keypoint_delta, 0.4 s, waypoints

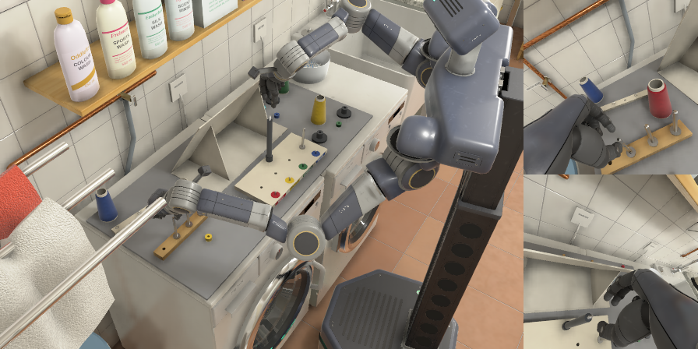R 27 951 1303, 1 100 0, -38 1 92, 32, tips 15 24 125, 24 70 126, 6 71 126, -10 40 66, -21 39 60. L -249 1098 973, 8 98 21, 82 5 -56, 8, tips 15 -31 124, 15 -63 126, 6 -43 74, -10 -40 66, -22 -39 60. Base. Camera 1229, 0 70 72, 100 0 0

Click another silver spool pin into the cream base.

R500500500t500499500i500500500m500500500r500500500l500500500 L498585503505501495498501500t500500500i500500500m500500500r500500499l500500500 B500500500
